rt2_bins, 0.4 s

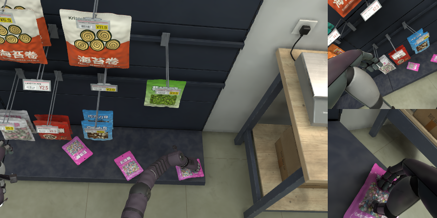R 683 -590 18, 0 0 -100, 20 -98 0, 33, tips 15 20 139, 21 68 140, 4 67 140, -12 68 136, -27 71 121. L 320 172 860, 0 0 -100, -100 -9 0, 114, tips 15 24 137, 21 -109 141, 4 -109 140, -13 -110 136, -28 -111 118. Camera -78 -208 1960, 51 -11 -85, -1 -99 12

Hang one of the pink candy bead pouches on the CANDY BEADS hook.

0 111 160 128 127 129 59 165 129 126 129 128 128 128 128 128 128 128 128 128 128 128 128 128 128 128 128 128 128 0 128 128 128 128 128 128 128 128 128 128 128 128 128 128 128
